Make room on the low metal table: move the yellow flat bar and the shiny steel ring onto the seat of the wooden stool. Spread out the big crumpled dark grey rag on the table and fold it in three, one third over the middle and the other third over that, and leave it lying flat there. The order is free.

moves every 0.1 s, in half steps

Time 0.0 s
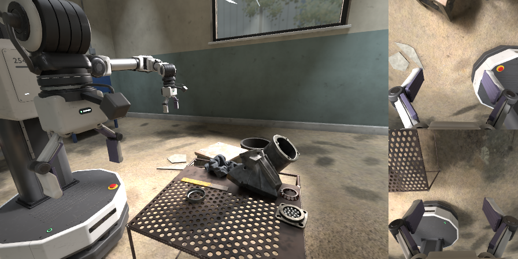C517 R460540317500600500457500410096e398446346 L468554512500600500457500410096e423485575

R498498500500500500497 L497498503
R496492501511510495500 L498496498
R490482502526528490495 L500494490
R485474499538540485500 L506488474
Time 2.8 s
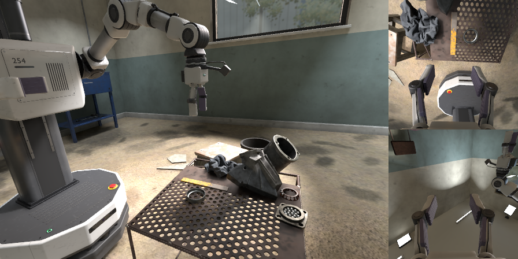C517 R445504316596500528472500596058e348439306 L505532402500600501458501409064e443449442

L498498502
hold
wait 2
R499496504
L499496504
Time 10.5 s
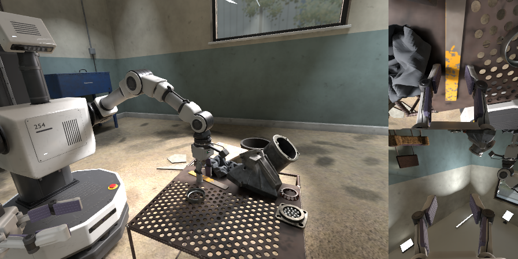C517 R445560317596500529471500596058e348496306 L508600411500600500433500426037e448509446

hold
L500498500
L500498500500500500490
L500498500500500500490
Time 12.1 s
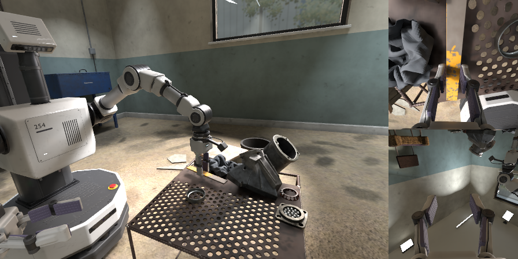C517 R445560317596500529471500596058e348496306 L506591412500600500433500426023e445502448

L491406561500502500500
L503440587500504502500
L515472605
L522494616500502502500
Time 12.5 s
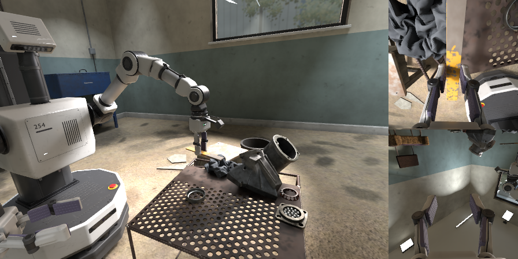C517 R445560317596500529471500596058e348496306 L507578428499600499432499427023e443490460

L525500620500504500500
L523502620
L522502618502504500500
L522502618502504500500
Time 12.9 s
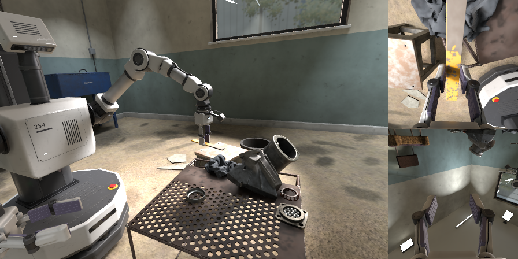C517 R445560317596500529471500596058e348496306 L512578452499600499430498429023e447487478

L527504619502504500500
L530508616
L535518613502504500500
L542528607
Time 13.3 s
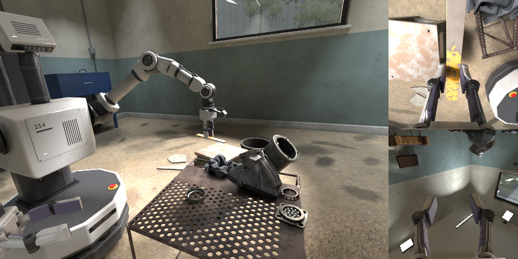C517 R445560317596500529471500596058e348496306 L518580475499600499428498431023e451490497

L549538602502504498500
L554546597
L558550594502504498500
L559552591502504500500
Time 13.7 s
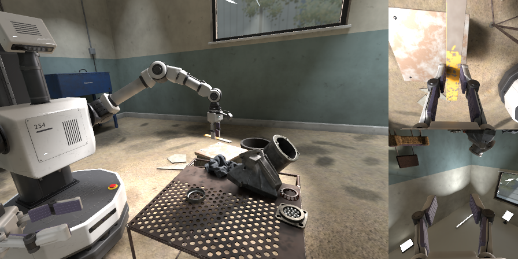C517 R445560317596500529471500596058e348496306 L529589494499600499426498433023e458502506

L559552589
L556556586502502498500
L550560577502504498500
L532566550
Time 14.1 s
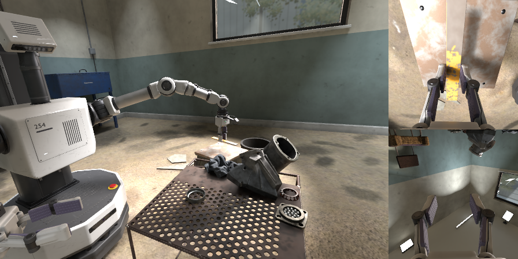C517 R445560317596500529471500596058e348496306 L540600511499600499425498434023e465523509

L513568524
L502556508
L498540502502500498522
L498520500
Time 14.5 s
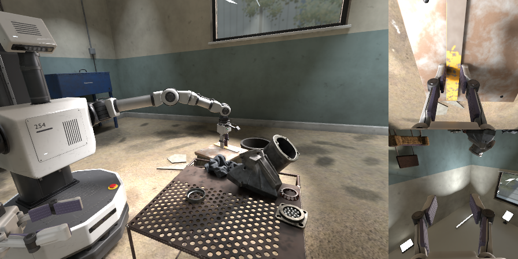C517 R446560317596500529471500596058e348496306 L542612514499600500424499435025e468534508

hold
hold
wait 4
L497498497
hold
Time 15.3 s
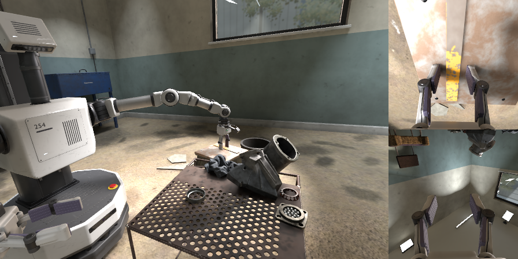C517 R445560317596500529471500596058e348496306 L542613514500600500424500435046e468534508

hold
hold
L495446495
L491396488496500501500
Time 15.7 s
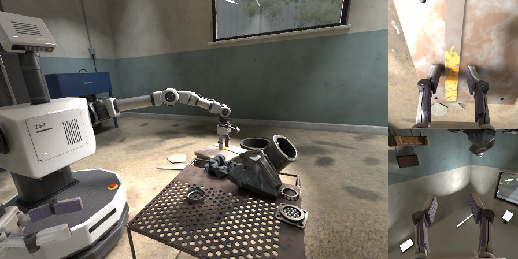C517 R446560317596500529471500596058e348496306 L542611514499600500424499435046e467531508

L486384474483498498500
L477412462470496496505
L461434437468492503500
L445444410474490512507
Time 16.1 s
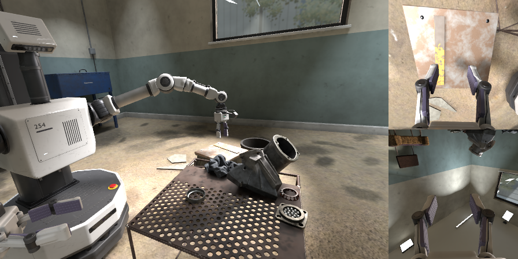C517 R445560317596500529471500596058e348496306 L537591506501599484426490433051e462514513

L435454394483490516500
L430460389490492519504
L429466385496494519500
L433470384502496518504
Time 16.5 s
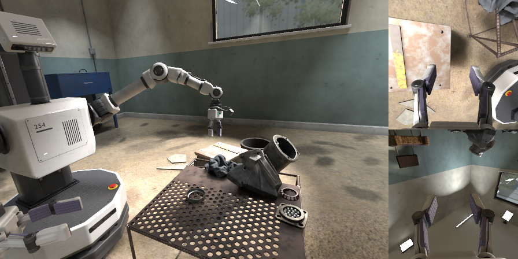C517 R446560317596500529471500596058e348496306 L524583484491597477432477430059e457501507

L439476381509496514500
L444484377515498511504
L452492376518498506500
L455496373519498504504
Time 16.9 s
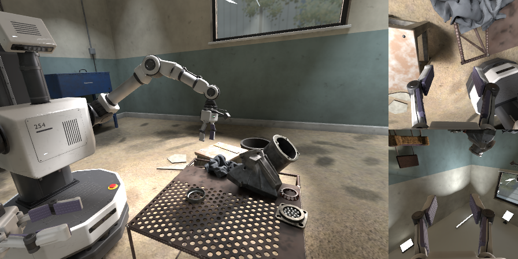C517 R446560317596500529471500596058e348496306 L513580459485598486435479426067e453493488

L457498372518498500500
L458500374518498496504
L459504372517496492500
L463508373514496489504
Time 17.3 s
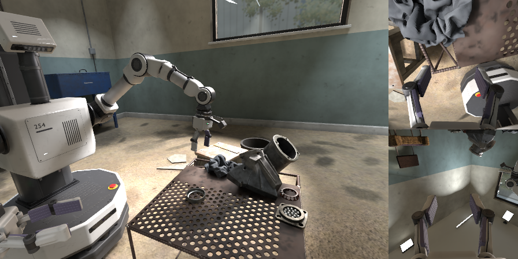C517 R445560317596500529471500596058e348496306 L505580433488599500437492423075e447492463

L471516371510496488500
L476524372505494487504
L481534369499492488500
L485540370493492489504
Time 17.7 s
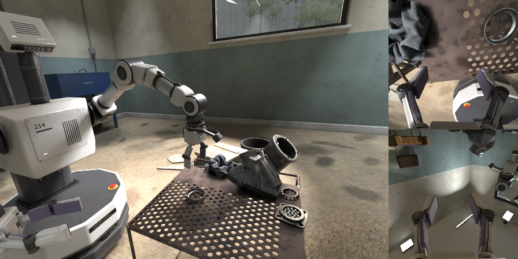C517 R445560317596500529471500596058e348495306 L500584407497600506440502420084e440500443

L490544371488490490500
L490540381486490491500
L491526422488492494500
L495510466
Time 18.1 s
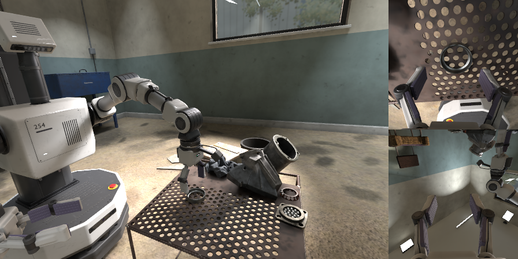C517 R445560316596500529471500596058e348495306 L498592385502600499445501417088e439513433

hold
hold
hold
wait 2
L500500502
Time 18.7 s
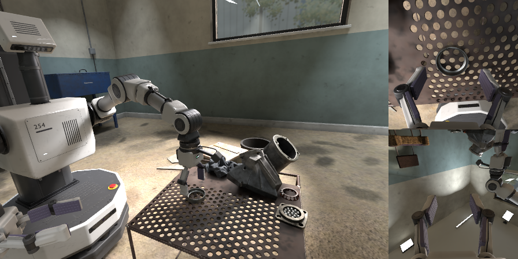C517 R445560317596500529471500596058e348495306 L498592384502600498445499416088e439513432

hold
hold
hold
L500518502500500500497
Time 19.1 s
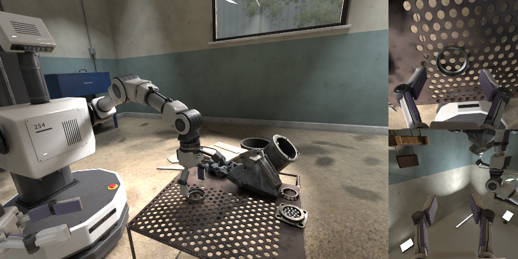C517 R445560317596500529471500596058e348495306 L499592384502600498445499416088e439513432

L500536502500500500495
L500542502
L500530502
L498516502
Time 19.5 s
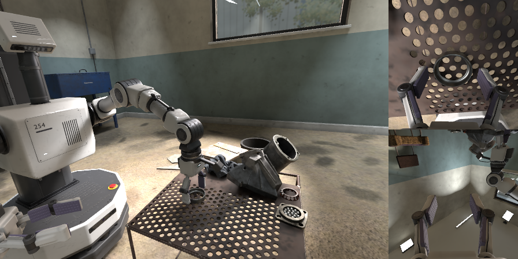C517 R445560317596500529471500596058e348495306 L499600384502600498445499416083e440517432

hold
hold
L500496502500500498460
L500498502500500498460
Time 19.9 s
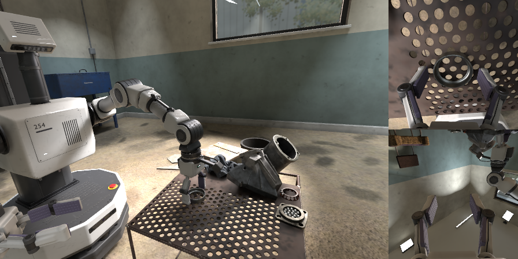C517 R445560317596500529471500596058e348495306 L499600384503600498445500416083e440517432

L498498500500500500460
hold
hold
L498498502500500500460
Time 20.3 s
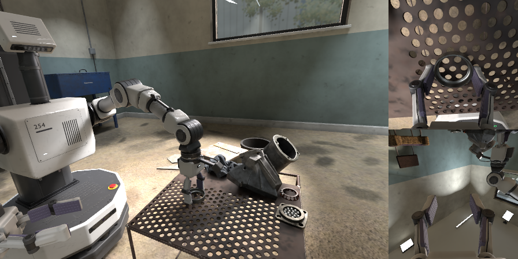C517 R445560317596500529471500596058e348495306 L499600384502600498445500416063e440518432

L500498502500500500490
L500498502500500500490
L498498502498500500490
hold
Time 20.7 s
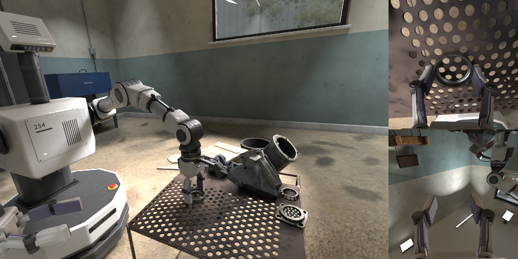C517 R445560317596500529471500596058e348495306 L499600384502600498445499416063e440517432

hold
hold
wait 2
L493452514
L489412533
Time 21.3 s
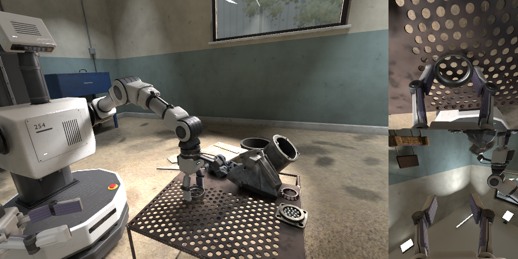C517 R446561317596500529471500596058e348495306 L498595386502600497445499416063e439515432

L492404563
L498432591
L504460612
L509478621
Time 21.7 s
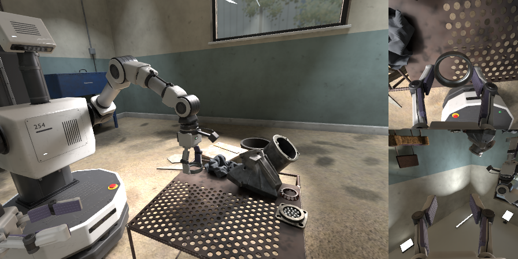C517 R445560317596500529471500596058e348496306 L498583404502600497445499416063e436496441

L511488625502500500500
L515490624
L519492623
L523496622
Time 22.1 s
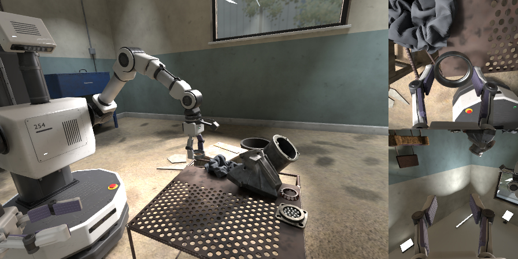C517 R445560317596500529471500596058e348496306 L502581429503600497445499417063e439486458

L529498621
L532500618
L535502619
L535504621
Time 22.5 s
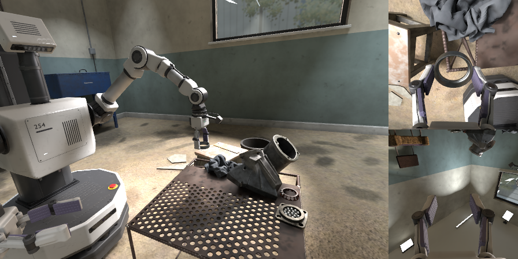C517 R445560317596500529471500596058e348496306 L508582453502600497445498417063e445485478

L539510618
L540518614
L543530611
L544542607
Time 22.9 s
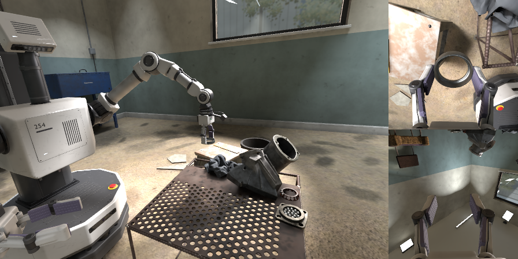C517 R445560317596500529471500596058e348496306 L517587475502600497445498417063e451490497

L547552600
L546558598
L545562592
L541566583
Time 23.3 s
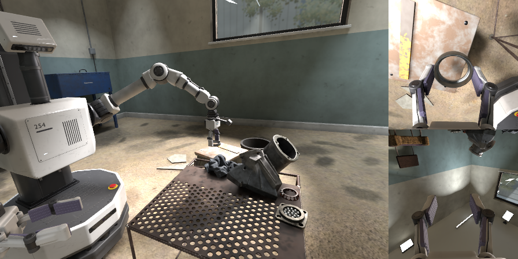C517 R445560317596500529471500596058e348496306 L526599494502600497445498417063e458502508

L527570556
L512570526
L504556507
L500542502502500500523
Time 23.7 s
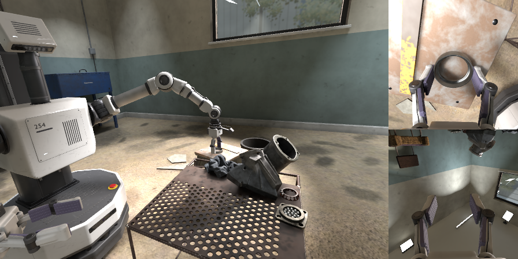C517 R446560317596500529471500596058e348496306 L529612500502600498445499417063e462513509

L498520500
L498506500
hold
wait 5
L498498498
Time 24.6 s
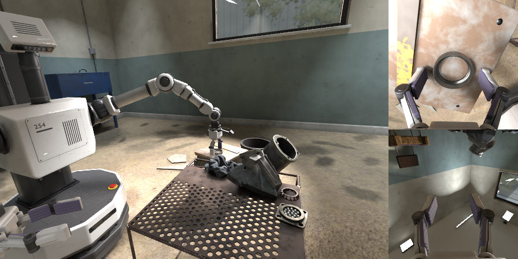C517 R445560317596500529471500596058e348496306 L529614500502600498445500416086e463515508

hold
hold
hold
L497452497
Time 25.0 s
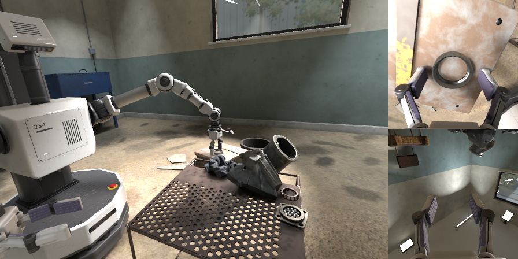C517 R446560317596500529471500596058e348496306 L529614499502600498445500416086e463515508

L496406491498500498500
L490386482495500497500
L487402476487498497496
L486434474464490494500
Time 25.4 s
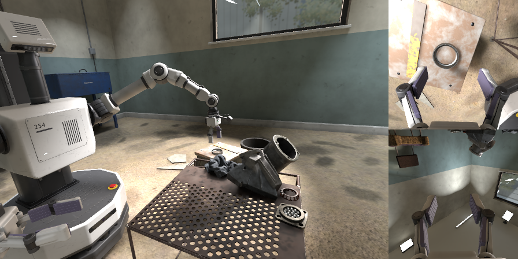C517 R445560317596500529471500596058e348496306 L527593495505600491446495416082e457502512

L488460476440482489493
L488472474427474494500
L485470469424468500495
L482470463424464507500
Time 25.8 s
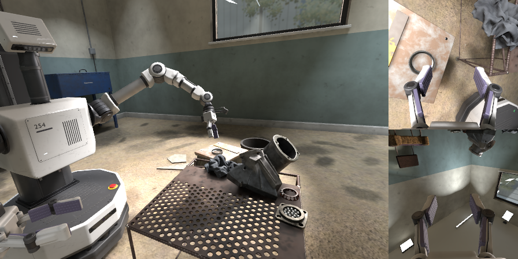C517 R445560317596500529471500596058e348496306 L524587489514584447462456419073e450501529

L479468460424464509494
L478470458427462512500
L476470456428460518493
L475476450431458523500
